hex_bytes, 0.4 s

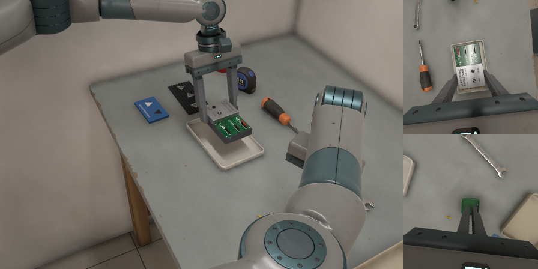R 223 670 524, 0 100 0, 77 0 -64, 8. L 45 640 803, 12 97 -21, -87 0 -48, 75. Camera 713, 0 66 75, 100 0 0

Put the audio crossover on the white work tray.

771995523800800800EE68008008008008008007E9
